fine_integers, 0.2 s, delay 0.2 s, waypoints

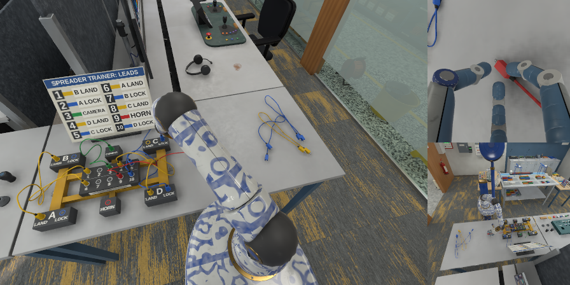R 508 33 831, -10 -70 -71, 11 70 -71, 23, tips 0 -20 147, 17 10 146, -17 10 146. Base. Camera 11 134 1586, 56 -13 -81, -23 -97 0
50836,3295,83106,-2112,-28471,11756,2323,0,-1986,14674,1708,968,14644,-1676,967,14618,0,0,0

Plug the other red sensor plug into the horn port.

50698,2711,81506,-1884,-28435,11664,2401,0,-2059,14664,1770,1017,14699,-1672,964,14621,1,41,0
